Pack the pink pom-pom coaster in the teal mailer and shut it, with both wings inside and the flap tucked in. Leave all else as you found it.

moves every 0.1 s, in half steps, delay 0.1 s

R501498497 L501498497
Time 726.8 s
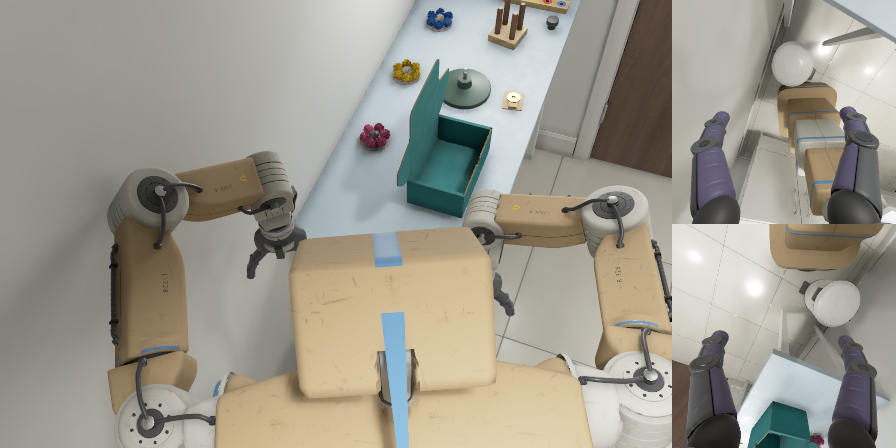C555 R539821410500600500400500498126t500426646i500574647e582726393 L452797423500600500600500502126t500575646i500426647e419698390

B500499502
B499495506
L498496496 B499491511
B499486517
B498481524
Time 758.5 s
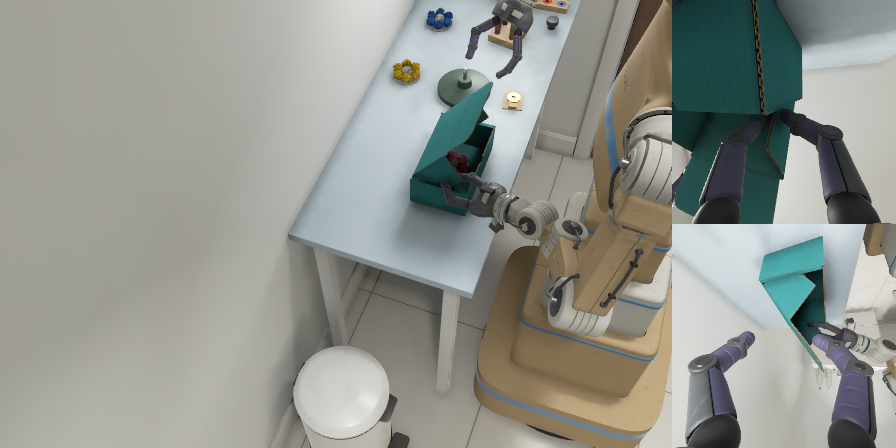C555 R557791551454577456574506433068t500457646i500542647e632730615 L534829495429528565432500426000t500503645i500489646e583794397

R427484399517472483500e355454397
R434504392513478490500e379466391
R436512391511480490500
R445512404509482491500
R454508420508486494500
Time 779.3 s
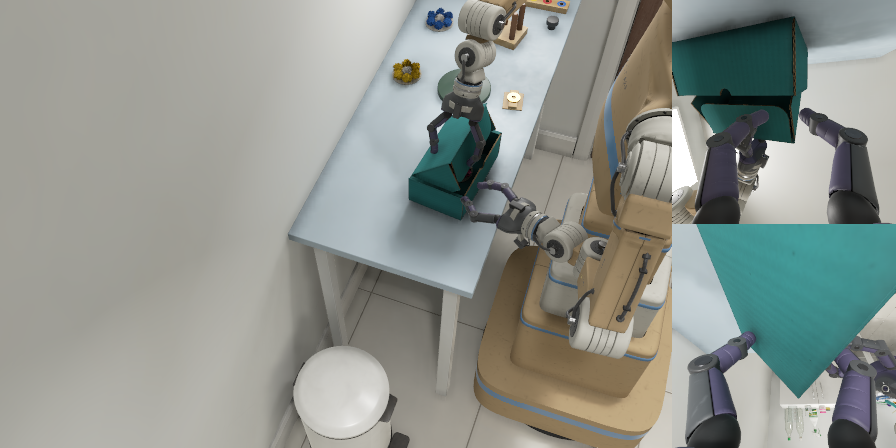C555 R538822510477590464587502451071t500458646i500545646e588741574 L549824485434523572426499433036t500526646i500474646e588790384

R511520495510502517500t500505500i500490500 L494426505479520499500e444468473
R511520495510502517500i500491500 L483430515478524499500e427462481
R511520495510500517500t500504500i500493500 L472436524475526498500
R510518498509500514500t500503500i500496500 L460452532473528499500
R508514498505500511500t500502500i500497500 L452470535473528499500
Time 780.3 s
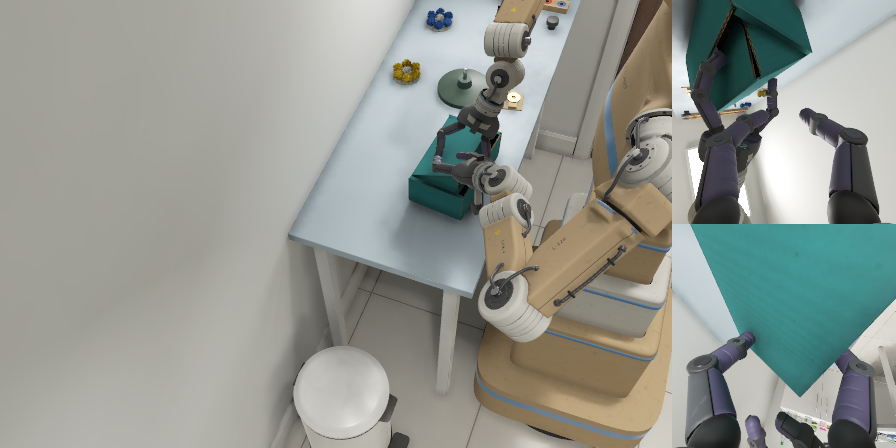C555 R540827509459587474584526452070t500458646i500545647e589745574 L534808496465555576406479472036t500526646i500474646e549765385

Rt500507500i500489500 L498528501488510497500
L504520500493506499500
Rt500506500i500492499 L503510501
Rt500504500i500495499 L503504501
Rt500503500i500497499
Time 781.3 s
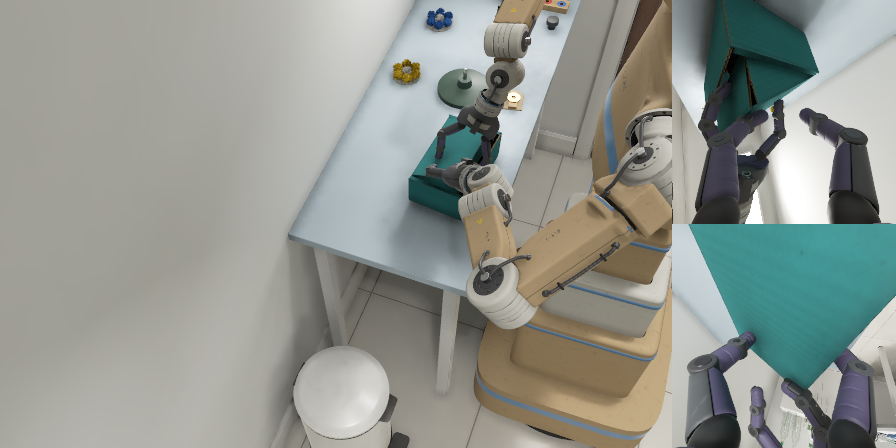C555 R540827509459587474584525452069t500458646i500544647e589745574 L533816496473563573404479483036t500526646i500474647e545763389

Rt500504500i500492499
Rt500505500i500491499
hold
Rt500504500i500493500 Li500501499
Rt500503500i500495500
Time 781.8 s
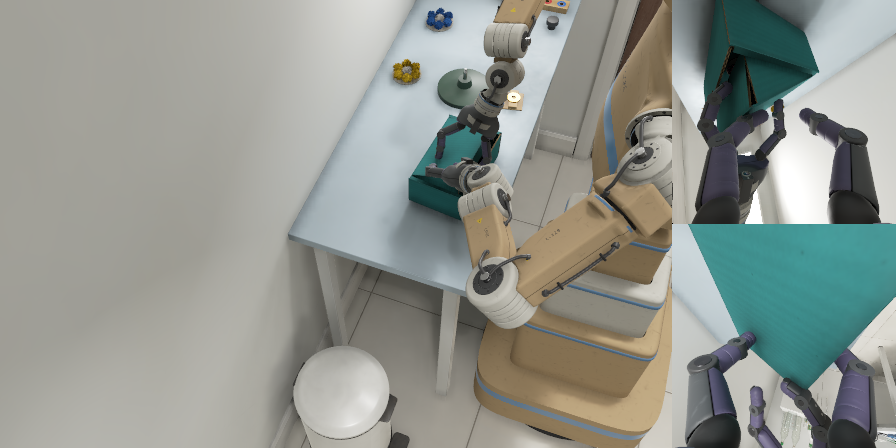C555 R540827509459587474584525452068t500459645i500544646e589745574 L533816497473563573404479483036t500526646i500474647e545763389

Rt500502500i500497500
R504498500t500501500i500499500 L503502501
R506496499t500499500i500501500 L504506500
R508490498t500498500i500502500 L508510498i500499500
R514482496t500496500i500504500 L509516496
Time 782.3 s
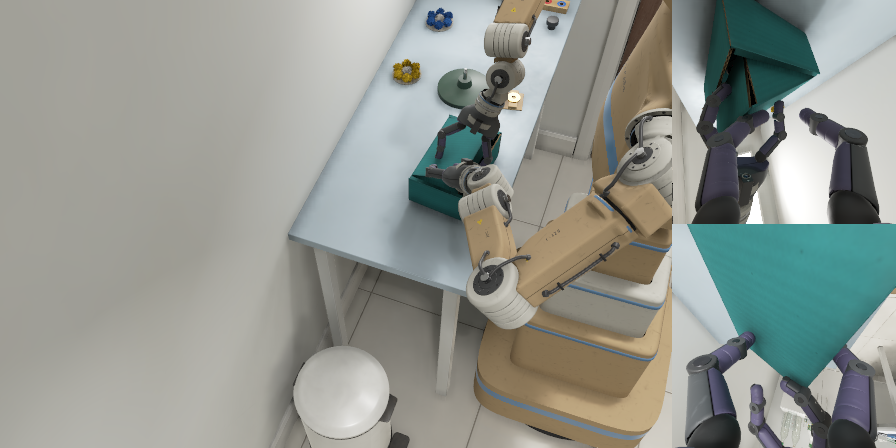C555 R541827509459588474584525452071t500458645i500545647e589745574 L533817497474563573404479483035t500526646i500475646e546763389

R519472498500500500500t500489500i500510499 L511522495i500499501
R523462502i500511499 L513528494
R527452512i500506500 L514532496i500499501
R531446523i500500501 L512534497
R540446539 L510530498
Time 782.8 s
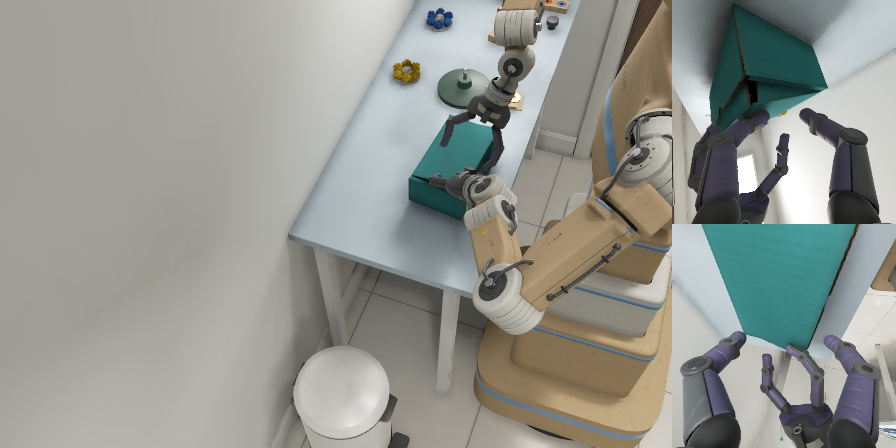C555 R546818510459587474584525452092t500447645i500556646e589740577 L536824496473563573404479483034t500526646i500476646e549767388

R550448556i500497500 L507526497i500497501
R557456566t500500501 L506518499
R557462571 L503510501i500496501
R547474558e543472555 L503504501
R535482541e534478539 Li500495501
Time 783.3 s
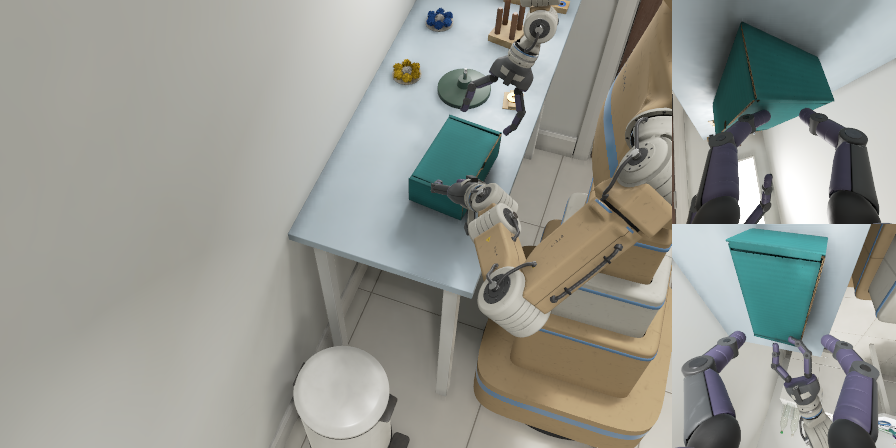C555 R560806526459587474584525452089t500447646i500552647e600731595 L536829495473563573404479483033t500526646i500477646e551770388

R520488524e522492523 Li500494501
Re508498507 Li500493501
hold
Li500493502
Li500493502
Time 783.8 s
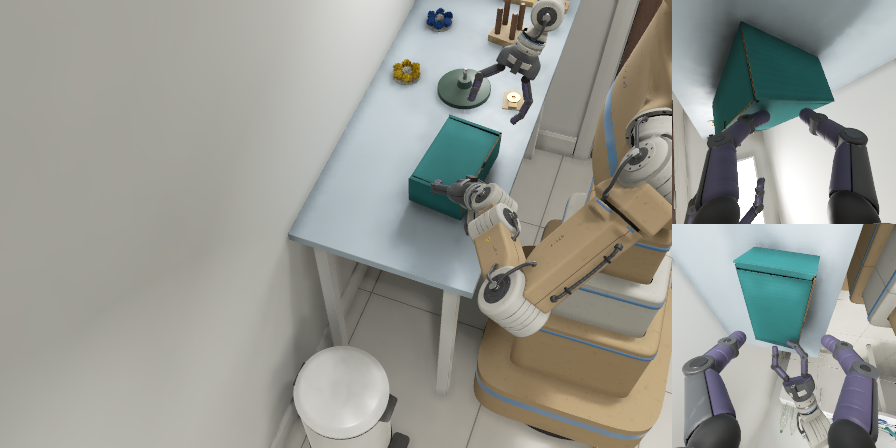C555 R562805529459588474584525452089t500447646i500552647e603729598 L536829495474563573404479483034t500526646i500476646e551770388

R503498501 Li500492502
L504494498t500510501i500481502
L507470497t500512500i500476501e489484494
L504448485i500476500e485468483
L491440458t500505500i500494499e490454459
L477450431i500505499e501444436
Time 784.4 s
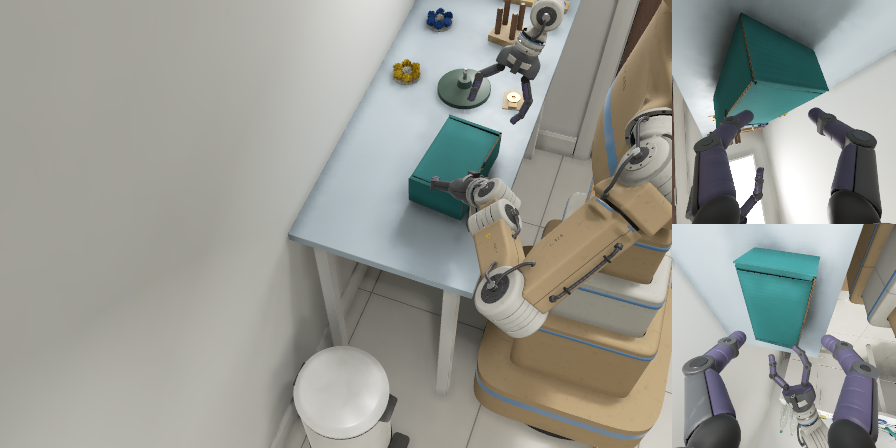C555 R562805530459588474584525452089t500447646i500552647e603729598 L536820491473563573404478483068t500538646i500453647e549764383

L468464416i500509500e512440426
L465472415e519442432
L472480431
L480486452
L492492477
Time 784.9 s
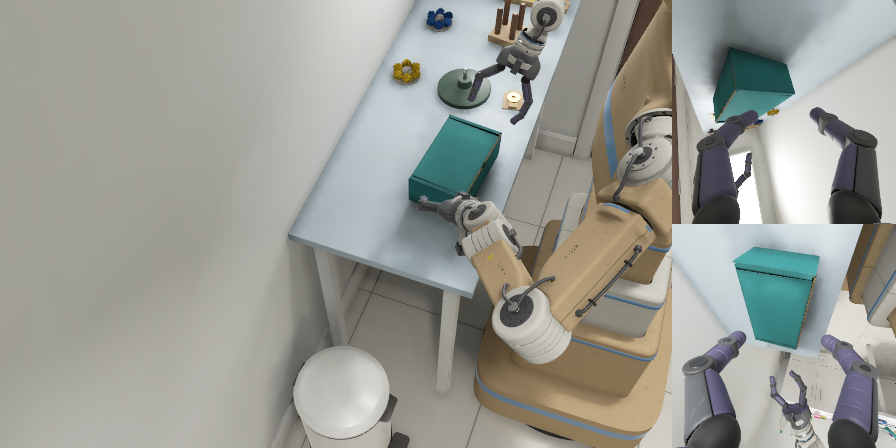C555 R562805529459588474584525452089t500447646i500552647e603729598 L529814473473563573404478483061t500539646i500461647e553752369

hold
hold
hold
hold
hold
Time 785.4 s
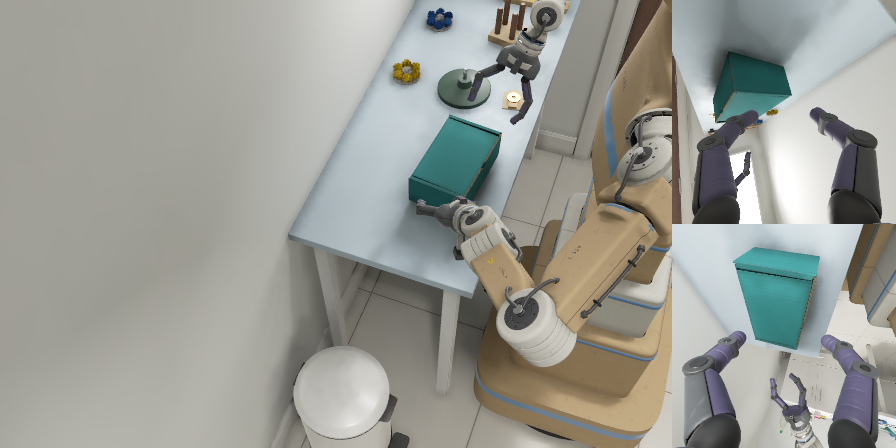C555 R562805529459588474584525452089t500447646i500552647e603729598 L528814471473563573404479483061t500539646i500462647e554750367

hold
hold
hold
hold
hold
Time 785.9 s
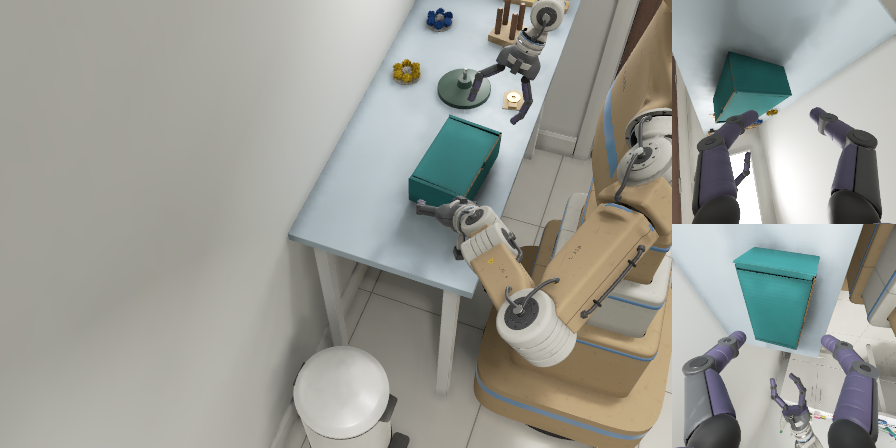C555 R562805529459588474584525452089t500447646i500552647e603729598 L528814471473563573404479483061t500539646i500462647e554750367

done
